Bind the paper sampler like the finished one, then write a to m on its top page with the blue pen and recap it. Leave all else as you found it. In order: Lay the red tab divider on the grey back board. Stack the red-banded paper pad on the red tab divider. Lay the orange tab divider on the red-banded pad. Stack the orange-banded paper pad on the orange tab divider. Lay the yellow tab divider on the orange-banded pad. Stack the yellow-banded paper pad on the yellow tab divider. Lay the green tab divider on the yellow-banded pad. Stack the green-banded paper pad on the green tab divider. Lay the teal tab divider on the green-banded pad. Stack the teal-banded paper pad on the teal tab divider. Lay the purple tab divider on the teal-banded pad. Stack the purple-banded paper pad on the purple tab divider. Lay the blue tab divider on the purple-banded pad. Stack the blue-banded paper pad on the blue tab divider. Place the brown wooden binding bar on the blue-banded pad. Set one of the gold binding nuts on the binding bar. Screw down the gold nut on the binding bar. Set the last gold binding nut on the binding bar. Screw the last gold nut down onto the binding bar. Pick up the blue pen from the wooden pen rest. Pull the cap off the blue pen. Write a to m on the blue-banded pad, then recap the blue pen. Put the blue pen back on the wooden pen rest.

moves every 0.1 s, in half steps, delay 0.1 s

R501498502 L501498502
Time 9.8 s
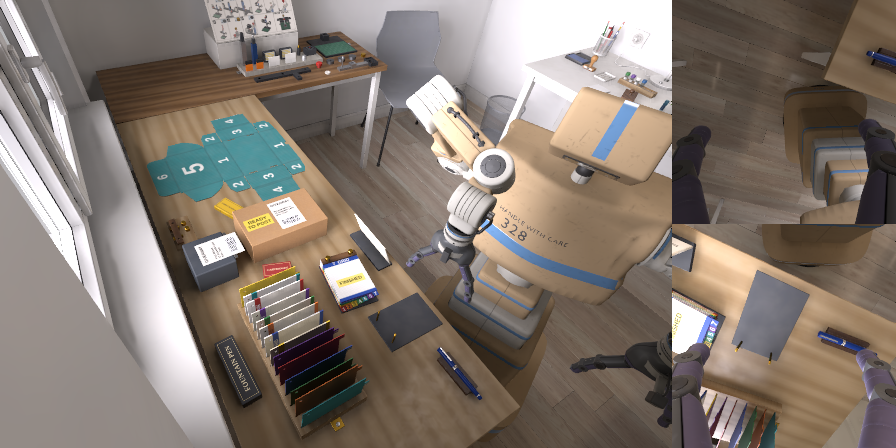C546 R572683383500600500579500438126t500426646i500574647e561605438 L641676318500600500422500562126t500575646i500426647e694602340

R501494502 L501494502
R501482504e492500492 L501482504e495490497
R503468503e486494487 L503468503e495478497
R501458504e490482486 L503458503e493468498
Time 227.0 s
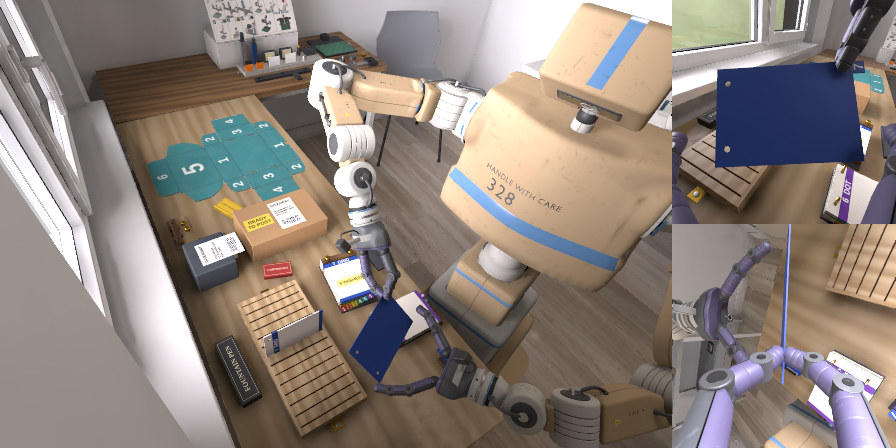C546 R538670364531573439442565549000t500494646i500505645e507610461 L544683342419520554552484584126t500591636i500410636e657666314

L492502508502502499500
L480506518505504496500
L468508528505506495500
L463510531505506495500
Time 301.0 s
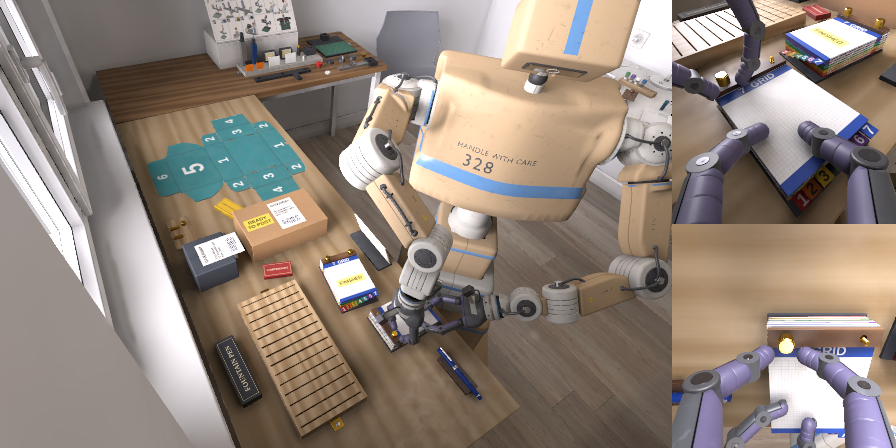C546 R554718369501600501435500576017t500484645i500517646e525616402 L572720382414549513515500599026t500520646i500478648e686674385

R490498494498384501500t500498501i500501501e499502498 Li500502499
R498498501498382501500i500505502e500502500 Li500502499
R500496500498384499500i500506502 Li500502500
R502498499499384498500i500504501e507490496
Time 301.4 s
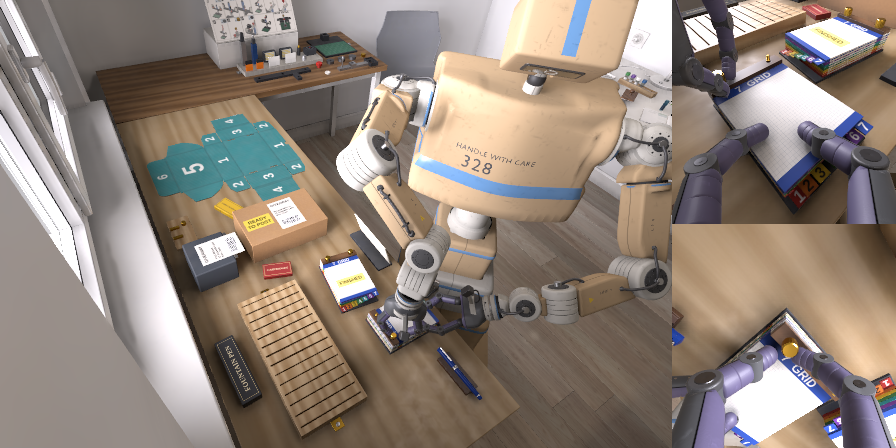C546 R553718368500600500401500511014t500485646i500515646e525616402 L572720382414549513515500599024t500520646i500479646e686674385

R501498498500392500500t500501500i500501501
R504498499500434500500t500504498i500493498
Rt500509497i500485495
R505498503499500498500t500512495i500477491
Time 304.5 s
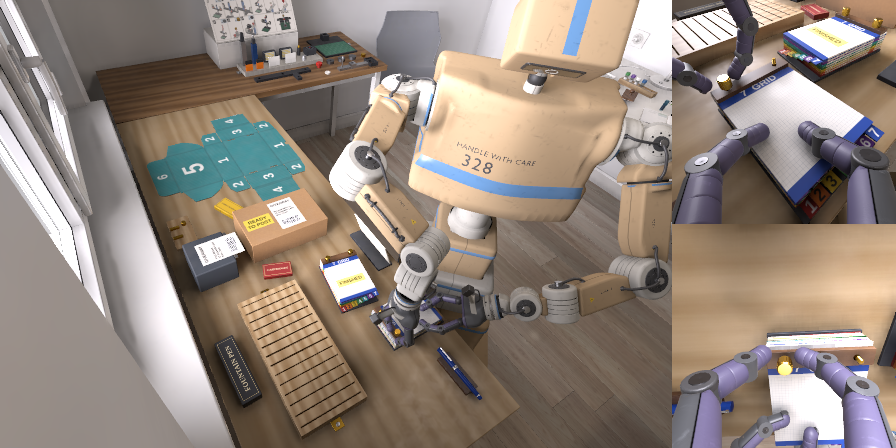C546 R552718367499600500456500590021t500480646i500517646e521624403 L573720382414549514515499599025t500521646i500479646e686674385

R503498503t500502500
R510498507
R513500509
R511500509
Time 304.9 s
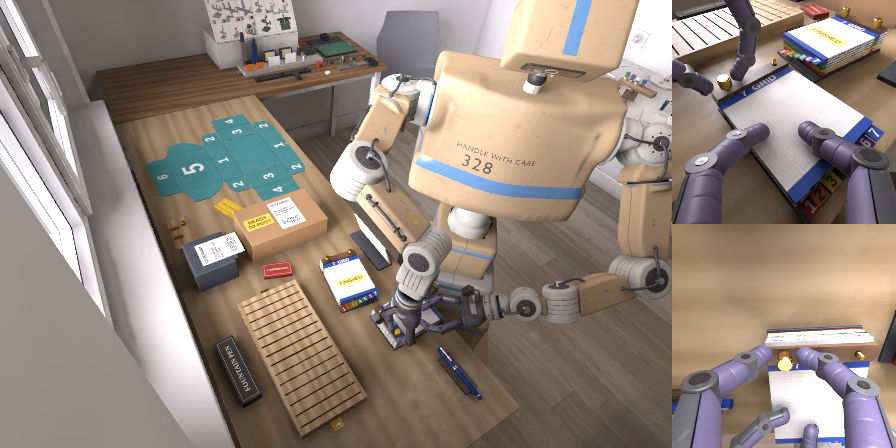C546 R553718368499600500456500590021t500481646i500518646e521624403 L573720382414549514515499599025t500521646i500479646e686674385

R508500508499500498500
hold
Li500497501
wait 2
Li500497502
R501500502500500500500t500501500i500500501
R501498502500498500500t500503499i500496499
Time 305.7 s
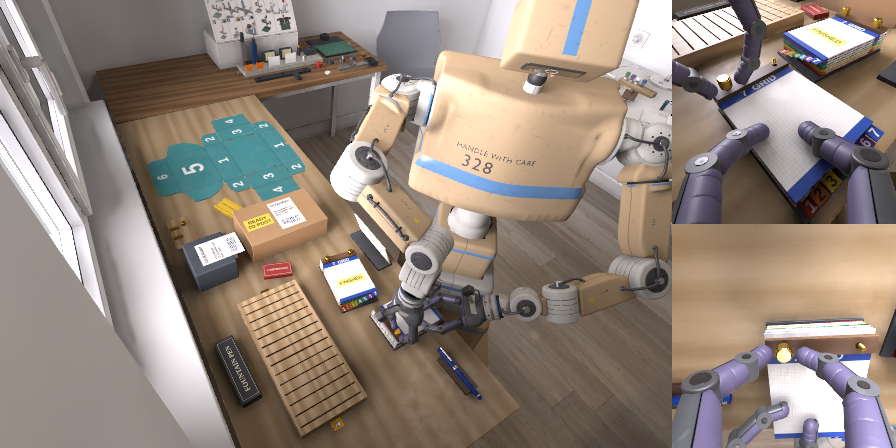C546 R554718369500600500456500590020t500482646i500518646e521624403 L573720382414549514515499599025t500521646i500479647e686674385

R498494501500492500500t500507498i500491497
R498494501500464500500t500501500i500499500
R496496499500426500500t500498501
R496498499500402500500 Li500497501
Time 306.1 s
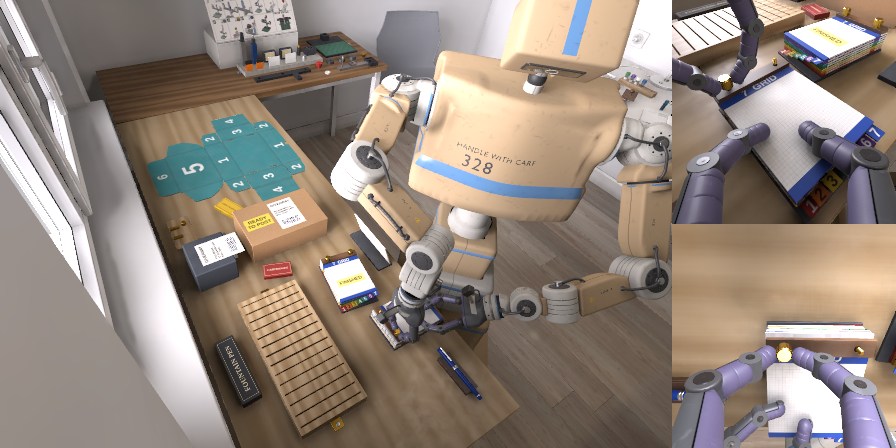C546 R554717369500600500446500584012t500486645i500514645e522623403 L573720382414549513515500599024t500521646i500480647e686674385

R498498501499394498500
R501496502499388498500
R501496502500388500500 Lt500497499
R501498502500390500500
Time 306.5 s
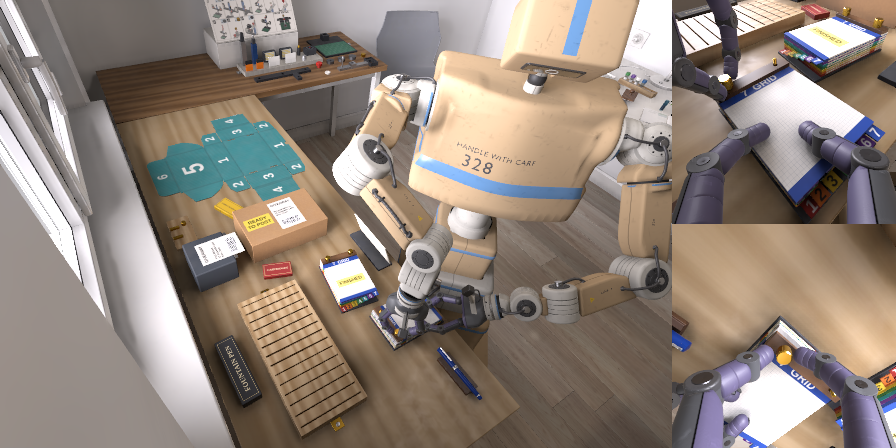C546 R554717369500600500402500521017t500483646i500516646e523619403 L573720382414549513515500599024t500521646i500480647e686674385

R499498502500392500500t500503500i500498500 Li500497500
R499498502500424500500t500503499i500497499
Rt500502500i500499500
R501498502499498498500t500503499i500496499 Li500497501
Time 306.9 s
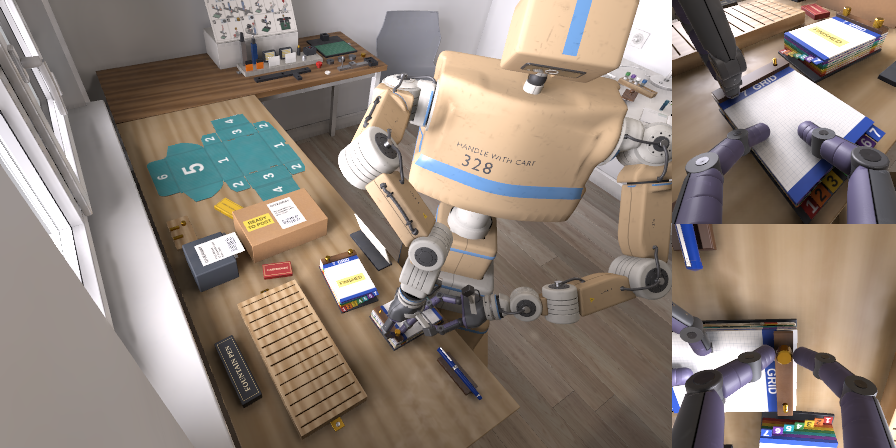C546 R554717369500600500413500450014t500485646i500515646e525614402 L573720382414549513515500599024t500520646i500480647e686674385

R501498502499506498500t500507497i500489496
R501498502500536500500t500512495i500482493
R501498502500576500500t500512495i500482492
R501496502500602500500 Lt500499500
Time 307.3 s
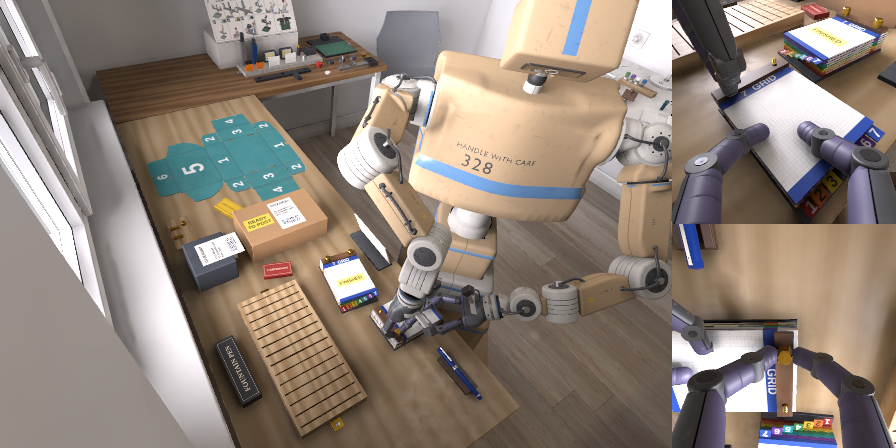C546 R554717369500600500409500458009t500487645i500513646e525615402 L573720382414549513515500599024t500520646i500479646e686674385

R499496502500612500500
R501496502500614500500t500510496
R501498502501614502500i500484493 Li500498501
R501498502501614502500t500509496
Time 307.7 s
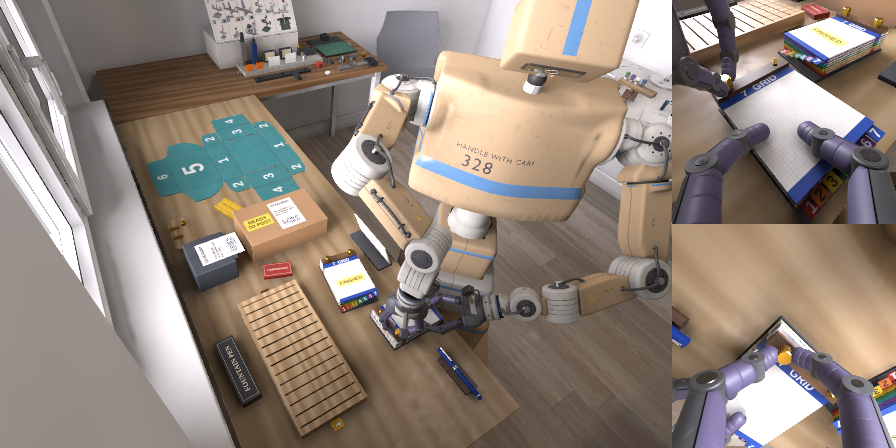C546 R554717368501600500407501537009t500488645i500513646e522620403 L573720382414549513515500599024t500520646i500480646e686674385

R501496502500614500500i500485493e498514501
R501496502500614500500i500485494
R501498502500614500500e500508500
R501498502500614500500i500486494e502498499 Lt500499500
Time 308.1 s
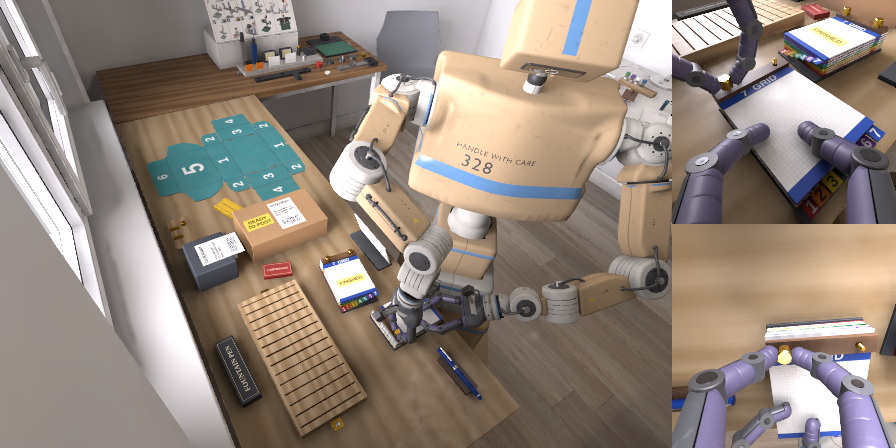C546 R554717368500600500469500595009t500488645i500513646e521624403 L573720382414549513515500599024t500520646i500480646e686674385

R501496502501614502500
R501496502501612502500e506500498
R501498502500616500500e502500499
R501496502500616500500e502498499
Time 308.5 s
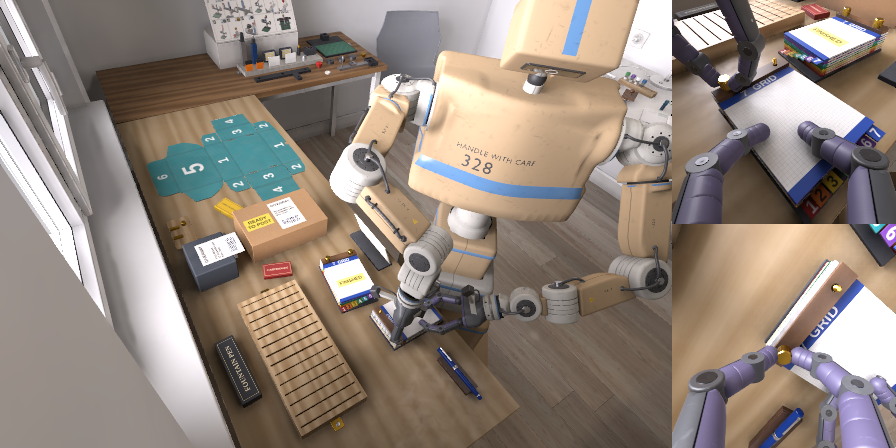C546 R554717368500600500552500585009t500487645i500513646e521624403 L573720382414549513515500599024t500520646i500480646e686674385

R501496502500616500500e502498499
R501498502500614500500e502498499
R501498502500616500500e502500499
R501496502500614500500e503504497
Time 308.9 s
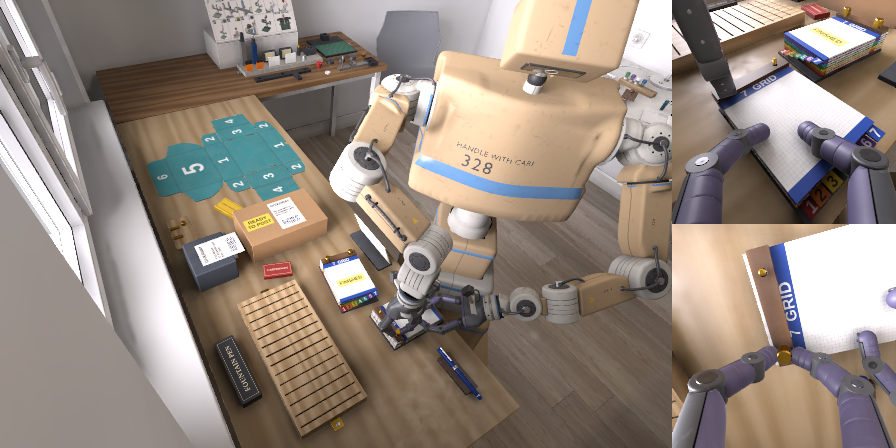C546 R554717369500600500599500515009t500487645i500513646e521624403 L573720382414549513515500599024t500520646i500480647e686674385

R501496502500618500500e500504500 Lt500500501
R501498502500616500500e502500499
R501498502500616500500e502500499
R501496502500616500500e503502497 Li500498501
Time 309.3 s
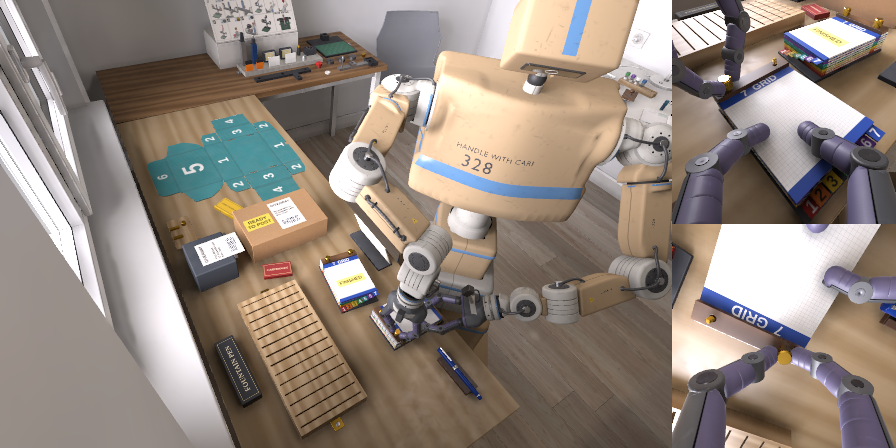C546 R554718369500600500576500435009t500487645i500513646e521624403 L573720382414549513515499599024t500520646i500480647e686674385

R501496502500616500500
R501498502500616500500e500516500 Lt500500499
R501498502500614500500
R501496502500580500500
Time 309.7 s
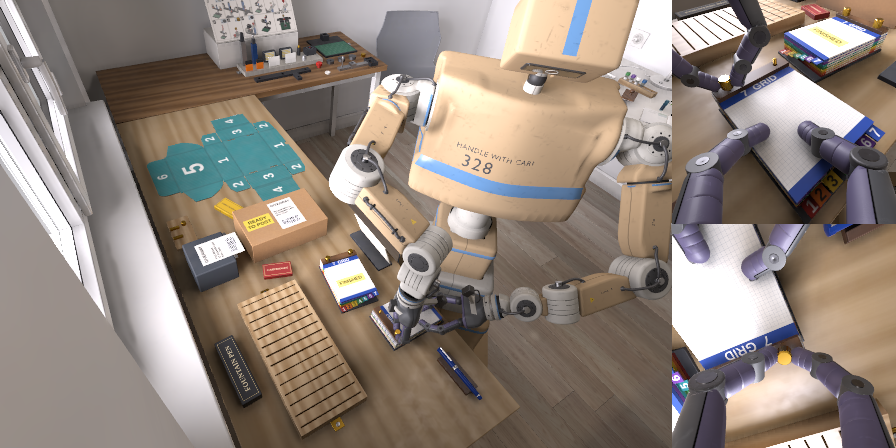C546 R554718369500600500499500400009t500487645i500513646e520626404 L573720382414549513515499599024t500520646i500480647e686674385

R501496502500536500500
Lt500499500
hold
Rt500508497i500487495
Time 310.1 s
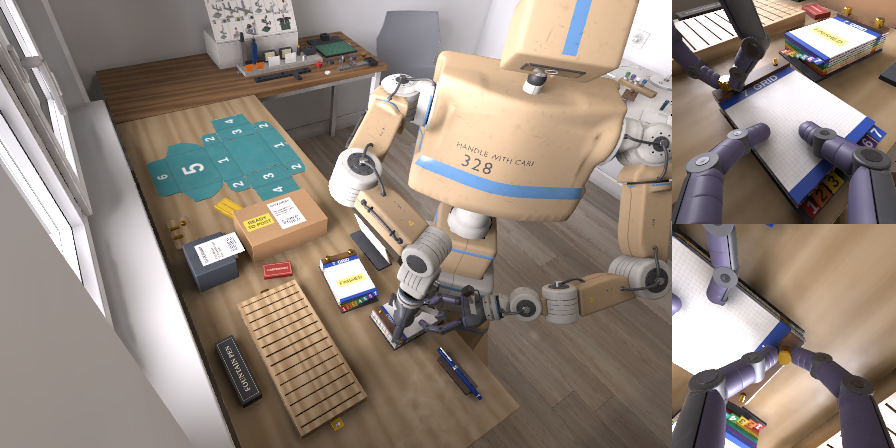C546 R554717369500600500463500407009t500487645i500513646e520628404 L573720382414549513515500599024t500521646i500480647e686674385

R501496502500496500500t500503499i500494498
R501498502500492500500t500499500i500501500
R501498502498462501500t500498500i500502500
R501496502498424501500 Lt500499501
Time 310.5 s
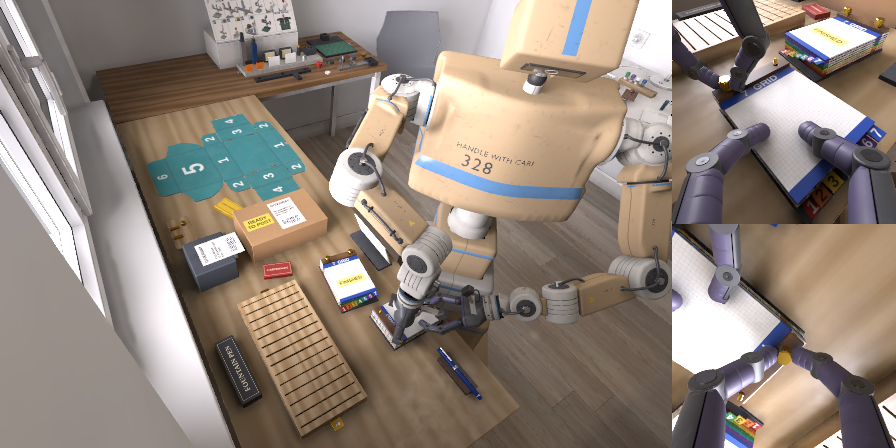C546 R554718369500600500469500405011t500486646i500514646e520628404 L573720382414549513515500599024t500521646i500480647e686674385

R499496502500398500500e509476493
R499498502500388500500
R501498502500386500500
R501498502500384500500
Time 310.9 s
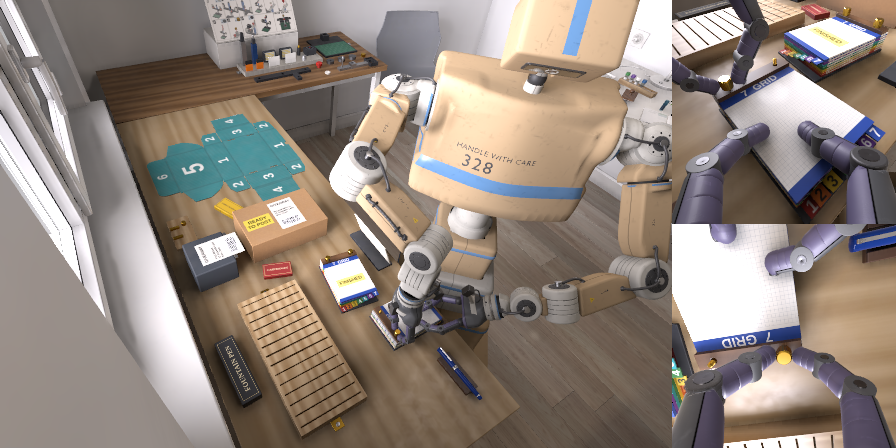C546 R554717369500600500553500415013t500485645i500515646e521623403 L573720382414549513515500599024t500520646i500480647e686674385

R500498500500386500500e513478494
R498498501500384500500
R501496502500384500500
R501496502500386500500e515474496 Lt500500499
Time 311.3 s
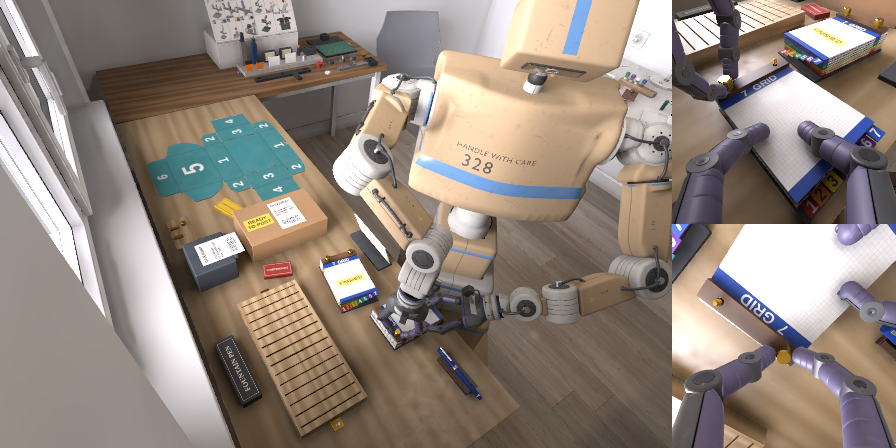C546 R554718368500600500597500474014t500485645i500515646e523619403 L573720382414549513515500599024t500520647i500480647e686674385

R501498502500384500500
R501498502500384500500e509488495 Li500499500
R501496502500384500500e501500498
R499496502500386500500t500499500i500499500
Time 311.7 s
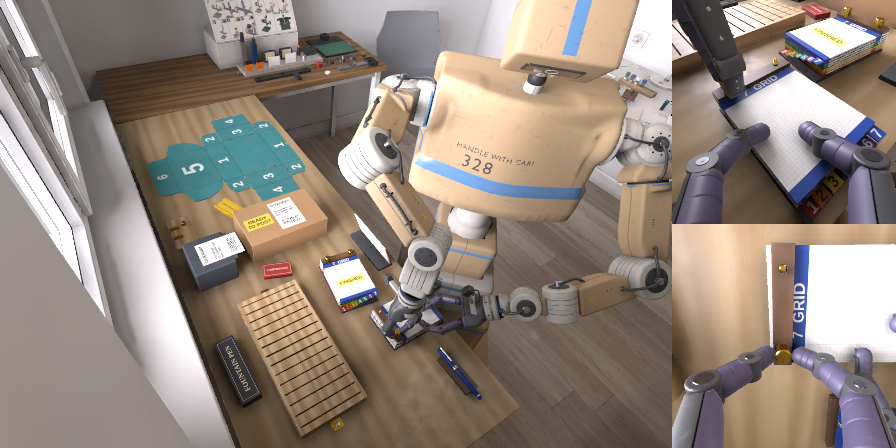C546 R554717368500600500576500565014t500485646i500515646e525615402 L573720382414549513515500599024t500521646i500480646e686674385

R499498502500422500500t500501499i500497499e501500498
R501498502500470500500t500505498i500492497
Rt500507498i500491497
R501498502500506500500 Lt500499501
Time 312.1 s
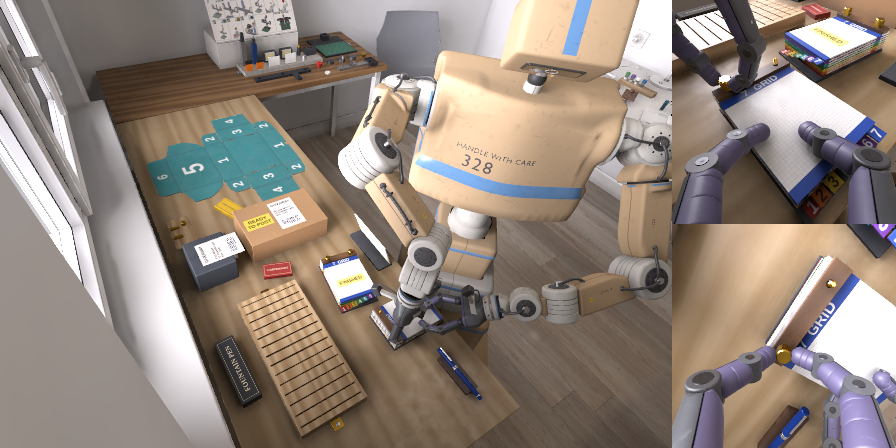C546 R554717369500600500549500587011t500486645i500513646e525614402 L573720382414549513515500599024t500521646i500480646e686674385

R501498502500534500500i500492497 L502510501
R499498502500572500500i500492497
R499498502500596500500
R501498502500604500500
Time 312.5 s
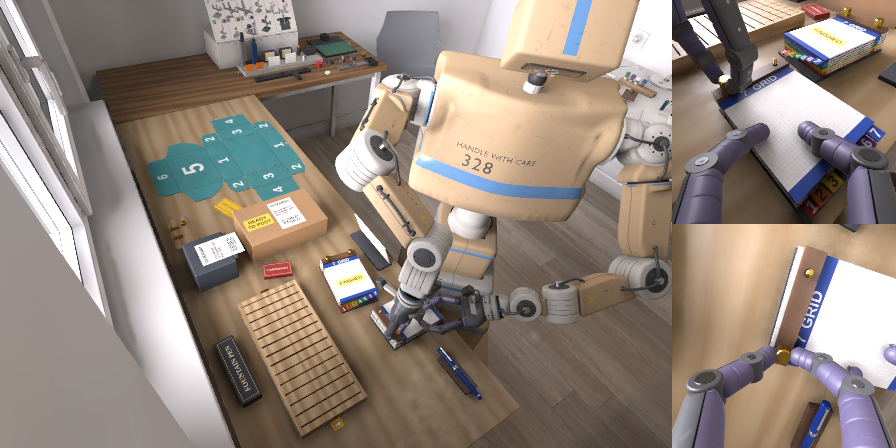C546 R554717369500600500583500557010t500486645i500513646e523618402 L573720382414549513515499599024t500520646i500480647e686674385

R501498502500608500500 L502508501
R501498502500608500500
R501498502500608500500e495518504
R501498502500610500500
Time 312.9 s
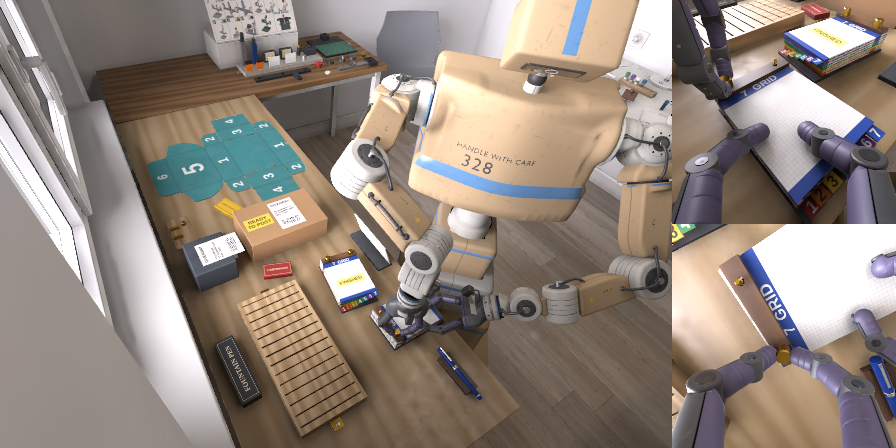C546 R554717368500600500598500478010t500486645i500512645e521623403 L573720382414549513515499599024t500520646i500479647e686674385

R501498502500608500500e500512500
R501498502500610500500e502506499
R501498502500610500500e502500499
R501498502500608500500
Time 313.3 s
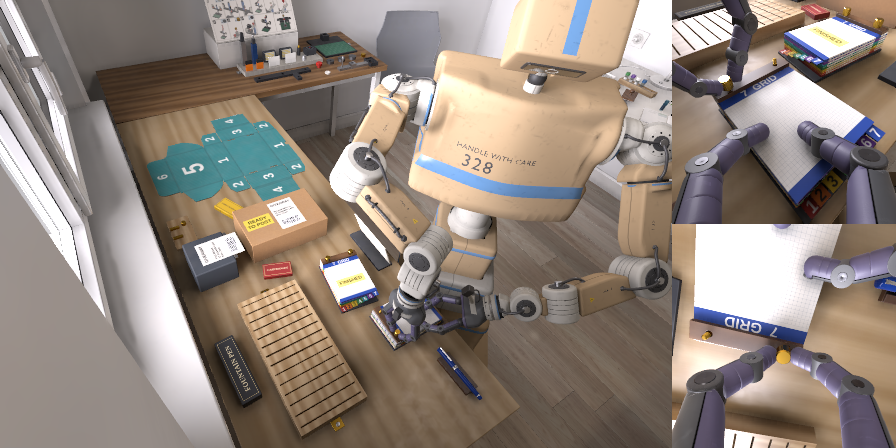C546 R554717368500600500551500414010t500486645i500512645e521624403 L573720382414549513515499599024t500520646i500479647e686674385

R501498502500578500500 Lt500501500
R499498502500534500500
Ri500493498 Li500500501
Rt500503499i500496499
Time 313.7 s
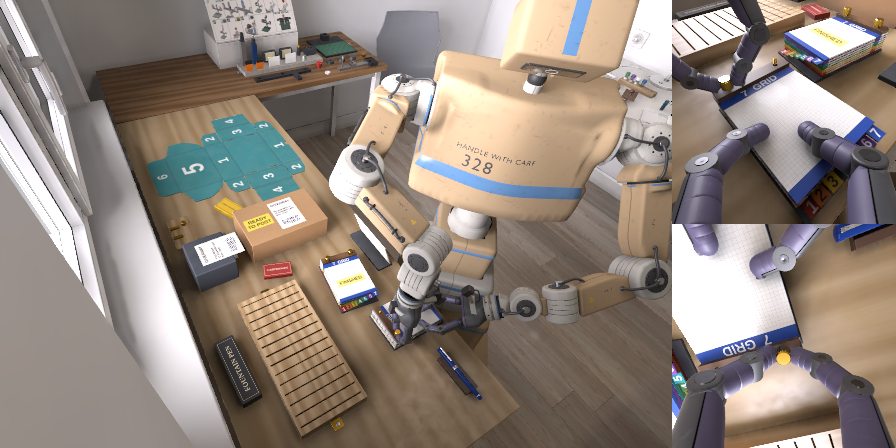C546 R554717368501600500518500402010t500486645i500512645e520626404 L573720382414549513515500599024t500520646i500480647e686674385

Rt500502500i500498500
hold
Rt500502499i500497499 Li500499500
R499498502
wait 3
R499498502500504500500t500506498i500491497
Rt500508498i500489496
R501498502500508500500i500488496e504494499
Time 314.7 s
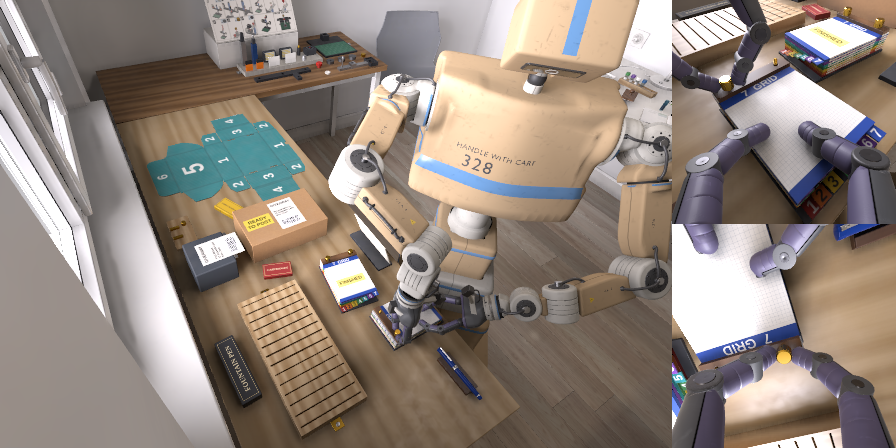C546 R554717369501600500518500402011t500486645i500513646e520626404 L573720382414549513515500599024t500521646i500480647e686674385

R501498502500524500500t500508497i500488495e507486496
R501498502500542500500 Lt500499500
R501498502499554502500i500487495
R501498502498554501500t500508497 L502510501
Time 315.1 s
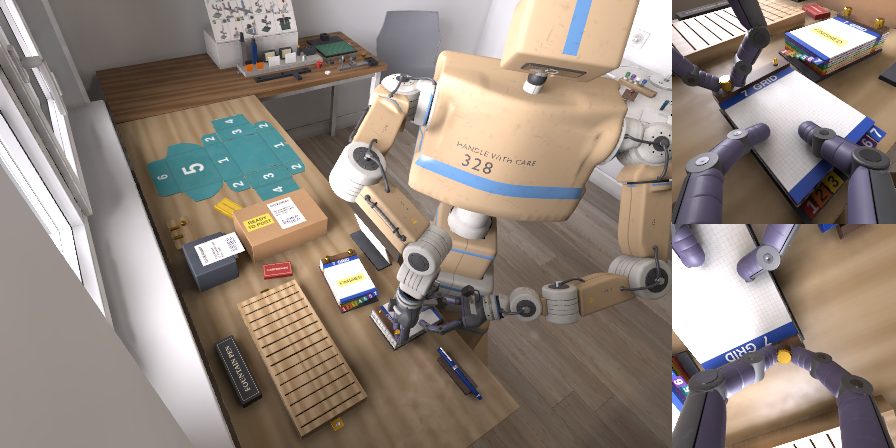C546 R554718369500600500500500400009t500487645i500513646e521625403 L573720382414549513515500599024t500521646i500480647e686674385

R501498502500534500500
Rt500509496i500486494
R501496502500502500500t500510496i500485494
Rt500511495i500483492
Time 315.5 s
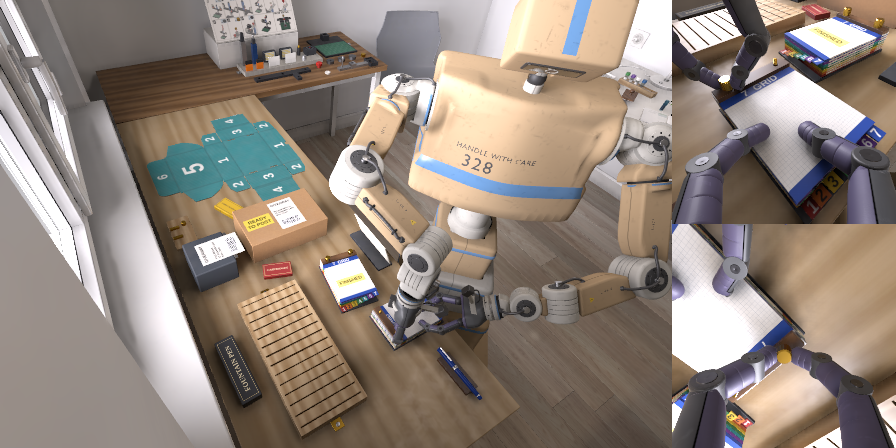C546 R554718369500600500474500403009t500487645i500512646e520626404 L573720382414549513515500599024t500521646i500480647e686674385

R501498502t500513494i500481491
Rt500514494i500479490
L502508501
hold
R502496501
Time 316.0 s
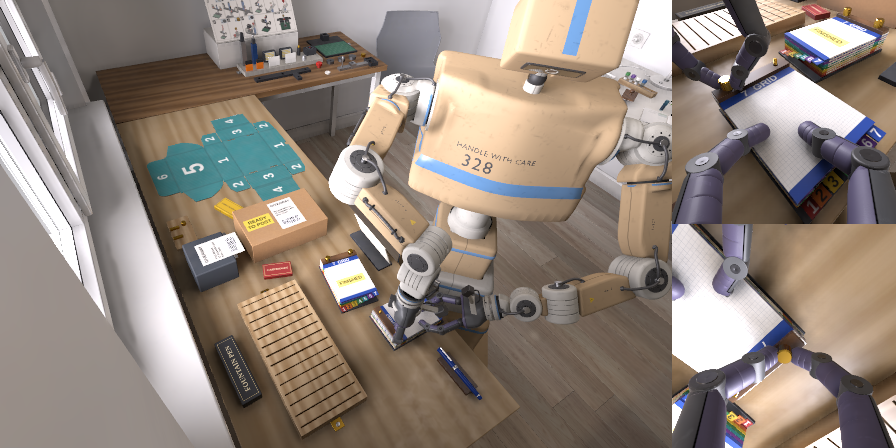C546 R554718369500600500474500403008t500488645i500512646e520626404 L573720382414549513515500599024t500521646i500480647e686674385

hold
hold
R501498502500512500500
R501496502500524500500
R502496501500528500500e501500502
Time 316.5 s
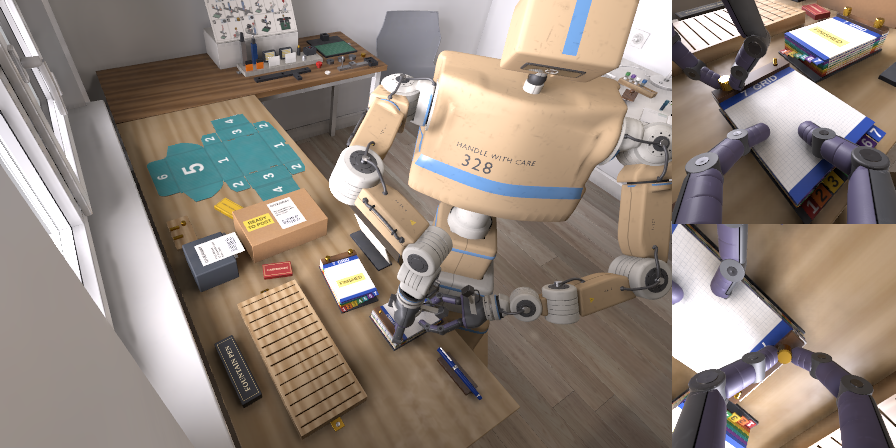C546 R554718369500600500468500405008t500488645i500512646e520627404 L573720382414549513515500599024t500521646i500480647e686674385

R502498501500526500500
R501498502500516500500
hold
hold
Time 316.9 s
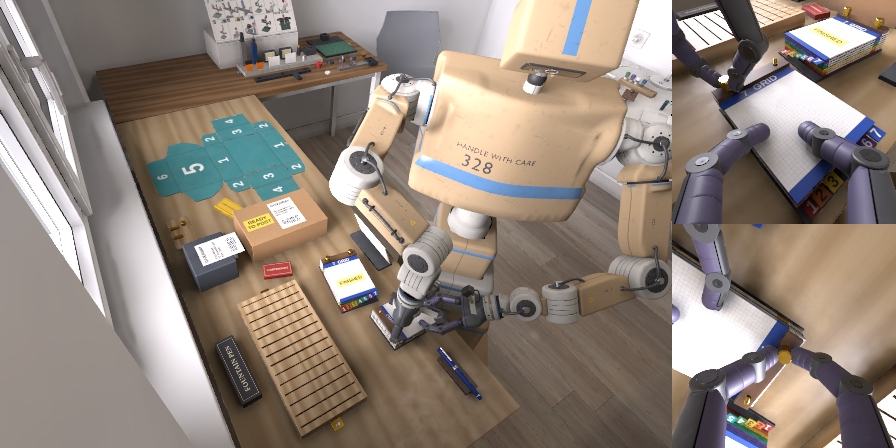C546 R554718369500600500455500411008t500488645i500512646e520627404 L573720382414549513515500599024t500521646i500480647e686674385

Rt500510496i500484493
Rt500503499i500494498
Rt500499500i500501500
Rt500497500i500503500
Ri500503500
hold
Rt500499500
Rt500499500i500501500
R501494502t500498500i500501500
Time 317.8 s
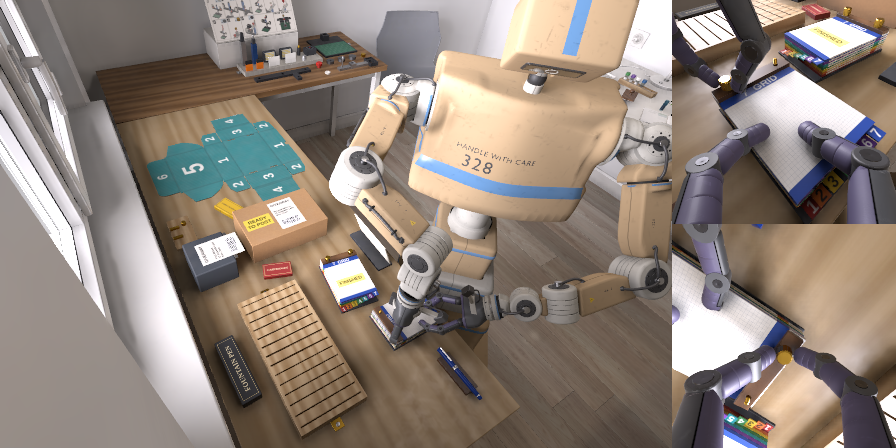C546 R554718369500600500455500411016t500484646i500516646e520627404 L573720382414549513515500599024t500521646i500480647e686674385

R501482502
R499470502t500497500i500503500
R494456502498498499500e488466503
R485454500496490495500e476460511
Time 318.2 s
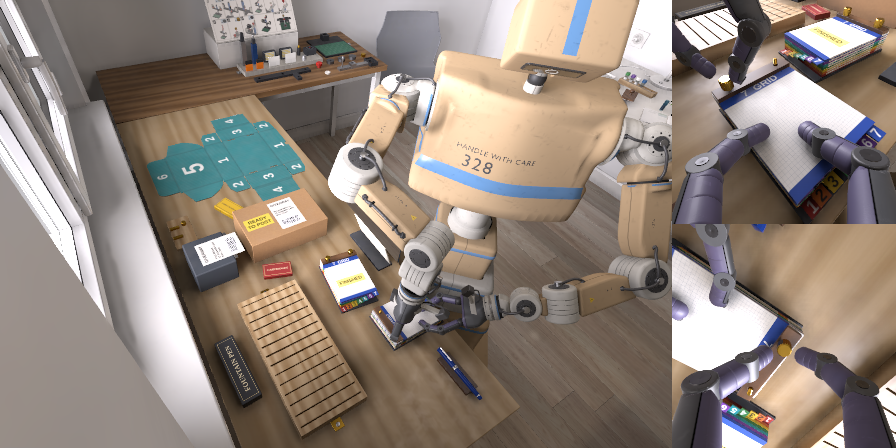C546 R554713369500600500455500411020t500481646i500518646e520625404 L573720382414549513515500599024t500521646i500480647e686674385

R456480500489470484500
R425510498482450474500
R402522507476438473500
R393516517470434481500 L502510501
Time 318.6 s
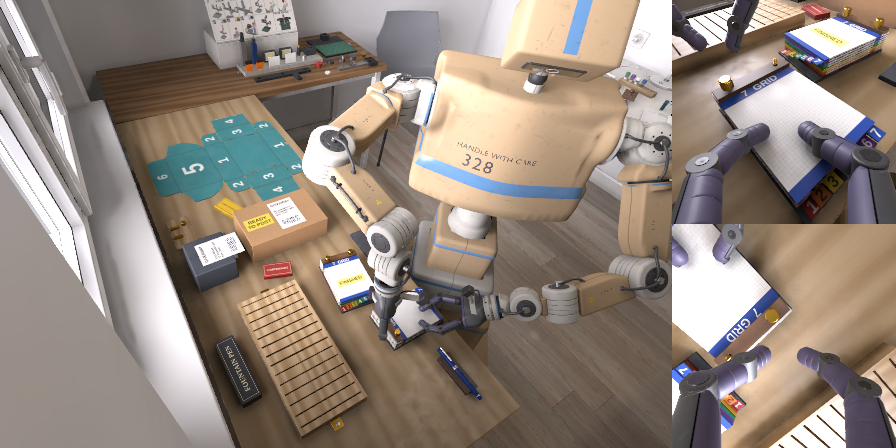C546 R539712368517598491486493401022t500480646i500519646e500622416 L573720382414549513515500599024t500521646i500480647e686674385

R390508529466432491500 Li500500501
R387502536464432498500
R387496542462434506500e440490598 L502508501
R388492546462436513500
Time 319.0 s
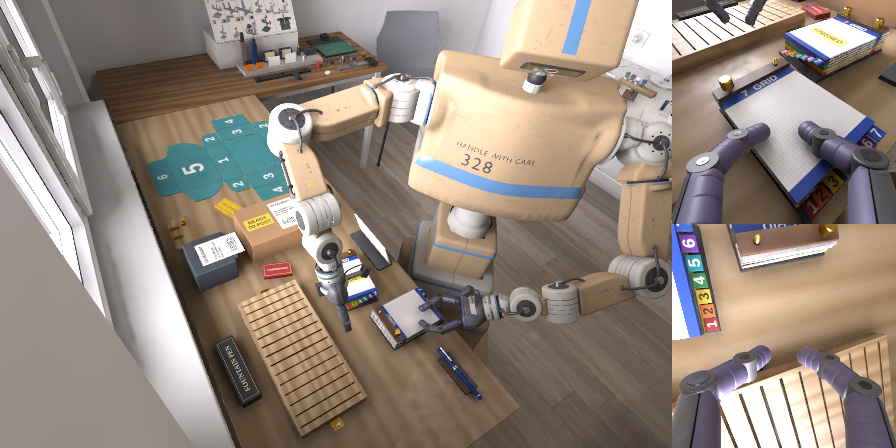C546 R515713374528593477534468412023t500480646i500519646e483622439 L573720382414549513515500599024t500521646i500480647e686674385

R387486550462436519500 Li500499500
R388482554463436525500 Li500499500
R393478555465436531500
R395476556468438536500
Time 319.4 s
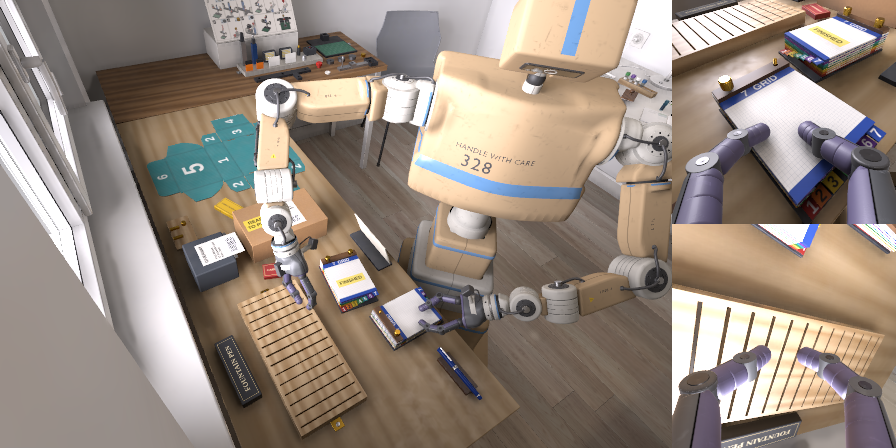C546 R493710384527590466571457444023t500480646i500519646e477621455 L573720382414549513515500599024t500521646i500480647e686674385

R402474557474440540500
R402470558479440543500 Li500501500
R404470558483440544500 Li500501500
R406470559486440547500
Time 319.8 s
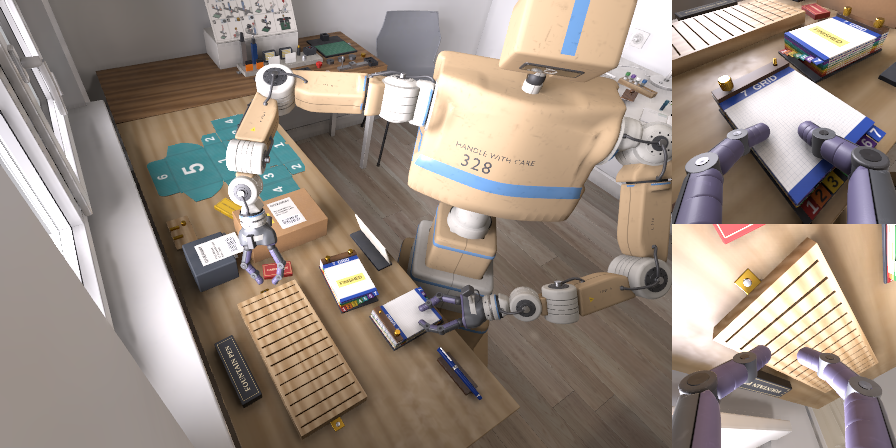C546 R470704396518589458596475490023t500480646i500519646e475621473 L573720382414549513515500599024t500520646i500480647e686674385

R406470564493440550500
R404472566499440550500
R403474569503440549500
R407476569510440549500
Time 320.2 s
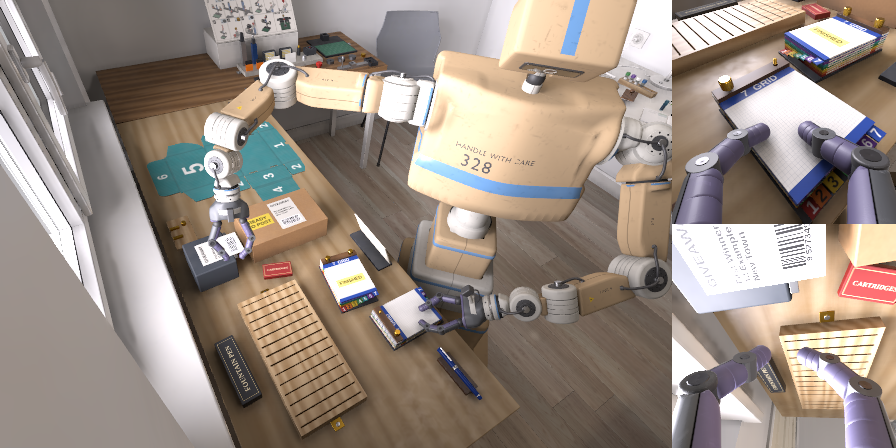C546 R449699410505591459593511535023t500480646i500519646e476622482 L573720382414549513515500599024t500521646i500480647e686674385

R412478570516440550500
R417482569519442547500
R422494570523440545500
R426506568527440544500
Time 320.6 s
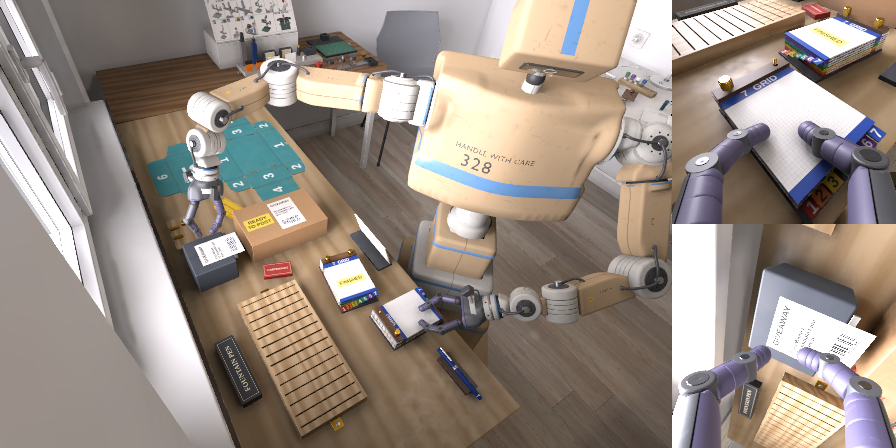C546 R429696425489594467561533572023t500480646i500519646e476622484 L573720382414549513515500599024t500521646i500480647e686674385

R431524571529440544500
R436542574531440543500
R440552577530442541500 Li500500501
R443554578530440541500 Li500500501
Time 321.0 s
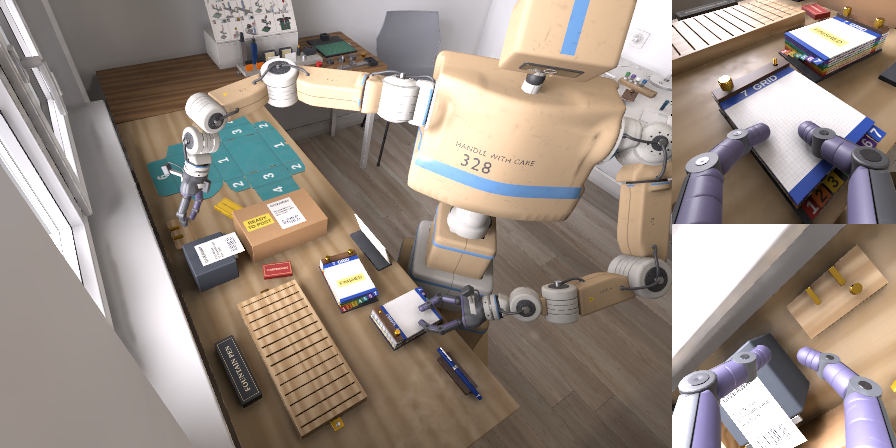C546 R413703441472593478513526596023t500480646i500519646e476623486 L573720382414549513515500599024t500521646i500480647e686674385

R451552578530440539500 Li500500501
R458548574529442538500 Li500499500
R475540551520462526500
R490532524508482514500
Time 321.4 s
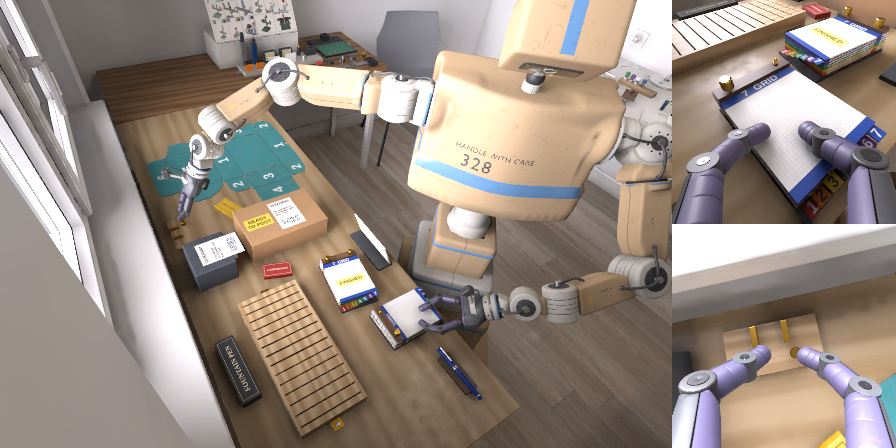C546 R402715458456588482468503595023t500480646i500519646e478625491 L573720382414549513515500599024t500521646i500480647e686674385

R499520504
R502504499501498502500
hold
hold
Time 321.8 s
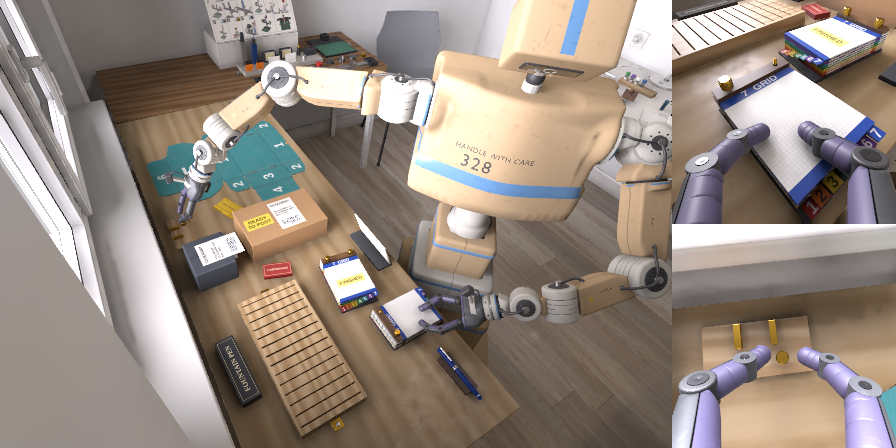C546 R401719459454587482463500593023t500480646i500519646e477626489 L573720382414549513515500599024t500520646i500480646e686674385

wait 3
R504496499
hold
Li500500501
hold
hold
R502506501
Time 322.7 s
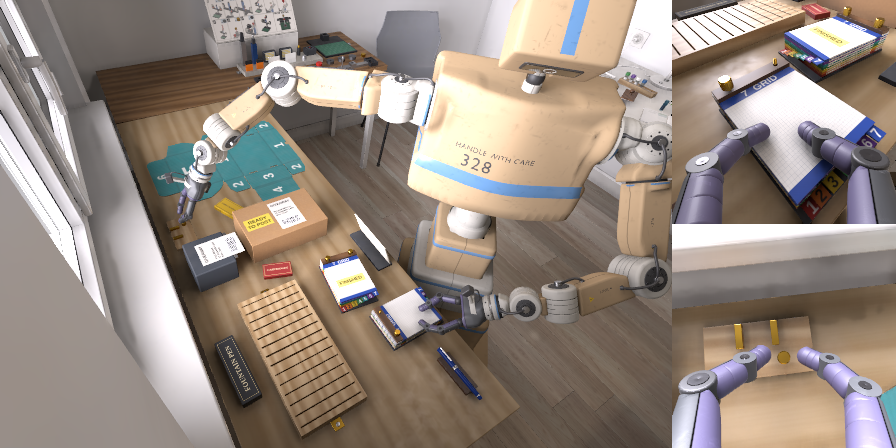C546 R401719459454587482463500593023t500480646i500519646e477626489 L573720382414549513515500599024t500521646i500480647e686674385

R504518501
R504522501 Li500499500
R503522503
R502516501
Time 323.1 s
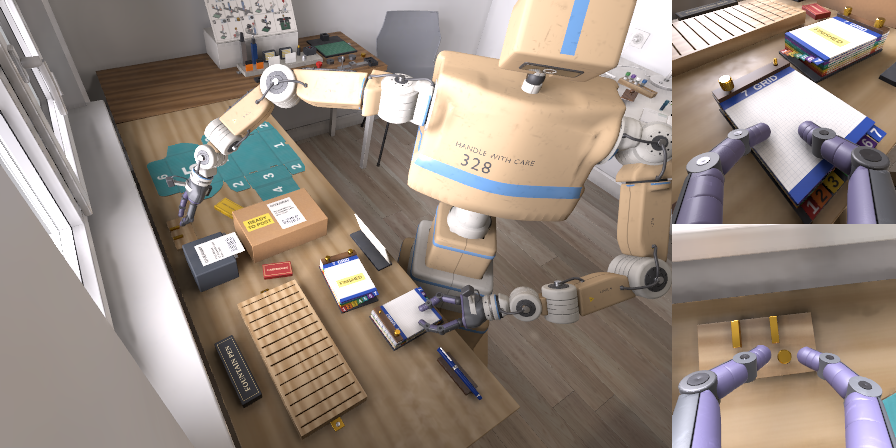C546 R402723459454587482463500593023t500480646i500519646e477627487 L573720382414549513515500599024t500521646i500480647e686674385

R502508499
hold
R504496501t500504500i500495500
hold
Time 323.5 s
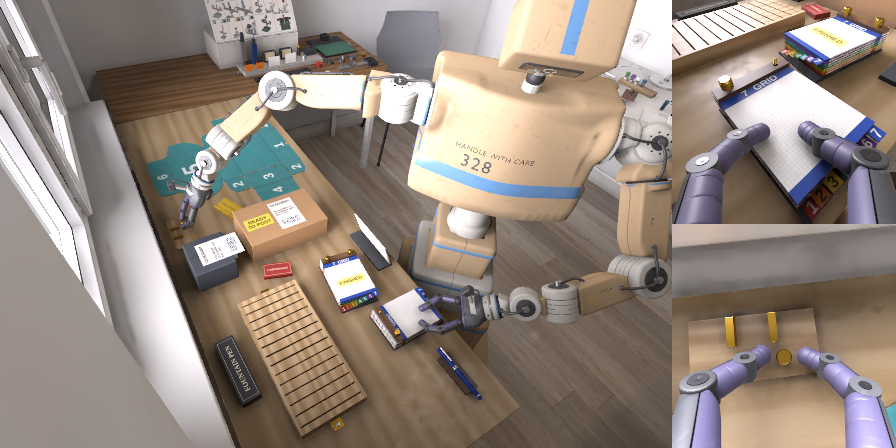C546 R402726459454587482463500593022t500481646i500519646e476628484 L573720382414549513515500599024t500521646i500480647e686674385

Rt500504500
Rt500504500i500495500
Rt500504500i500495500
Rt500499500i500499500
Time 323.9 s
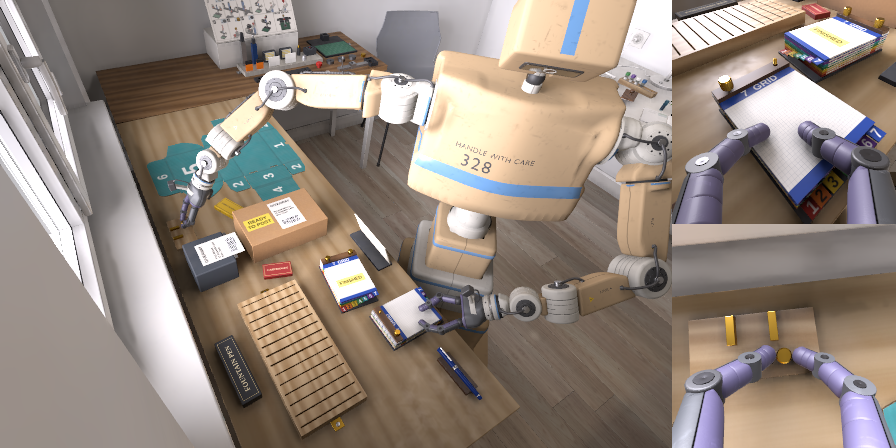C546 R402726459454587482463500593013t500485646i500514647e476628484 L573720382414549513515500599024t500521646i500480647e686674385

Rt500503498i500493497 Lt500500501
Rt500508496i500487494
Rt500508497i500489495
Rt500504499i500495498
